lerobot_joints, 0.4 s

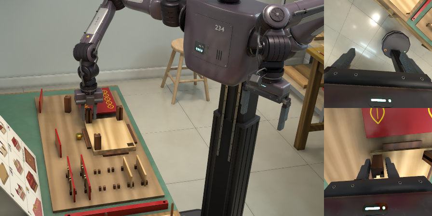R joints 75 89 -112 107 -54 -10 46, 313 -441 58, 0 0 -100, -86 51 0, 35. L joints 6 136 5 122 -71 44 129, 361 362 425, 0 0 -100, 0 -100 0, 110. Torso joints 840. Base. Camera 1466 938 1103, -67 -57 -48, -67 74 6
{"right_j1.pos": 75.2, "right_j2.pos": 88.9, "right_j3.pos": -112.0, "right_j4.pos": 107.1, "right_j5.pos": -54.1, "right_j6.pos": -10.4, "right_j7.pos": 45.8, "right_grip.pos": 32, "left_j1.pos": 6.3, "left_j2.pos": 135.9, "left_j3.pos": 5.4, "left_j4.pos": 121.8, "left_j5.pos": -71.4, "left_j6.pos": 44.4, "left_j7.pos": 129.0, "left_grip.pos": 100, "t1.pos": 840.5, "forward.pos": 0.0, "left.pos": 0.0, "turn_left.pos": 0.0}

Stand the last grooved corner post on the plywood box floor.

{"right_j1.pos": 78.5, "right_j2.pos": 94.1, "right_j3.pos": -106.8, "right_j4.pos": 111.5, "right_j5.pos": -62.8, "right_j6.pos": -9.1, "right_j7.pos": 46.9, "right_grip.pos": 32, "left_j1.pos": 6.5, "left_j2.pos": 135.9, "left_j3.pos": 5.4, "left_j4.pos": 121.8, "left_j5.pos": -71.5, "left_j6.pos": 44.4, "left_j7.pos": 128.9, "left_grip.pos": 100, "t1.pos": 840.5, "forward.pos": -0.1, "left.pos": 0.0, "turn_left.pos": 0.0}
